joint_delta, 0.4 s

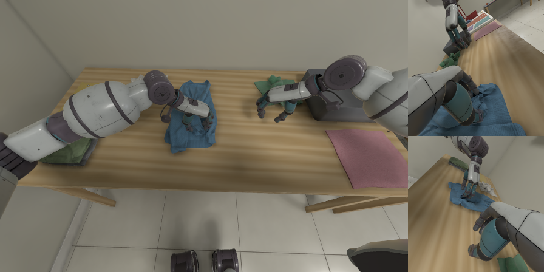R joints 60 75 -42 119 90 -55 -26, 584 -305 906, 1 0 -100, 50 87 1, 40, tips 21 28 153, 30 88 154, 5 89 154. L joints 82 40 -70 113 73 -60 -14, 599 -12 842, 0 1 -100, -19 98 1, 45, tips 22 -26 153, 30 -91 155, 6 -90 155. Torso joints 444. Base. Head -5 57. Camera 203 -5 1385, 54 -4 -84, -8 -100 0

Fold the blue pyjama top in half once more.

R501500500500499499501499t500500500m500500500 L530532519522562475468501t500501500i500500500 B500500500 E501500
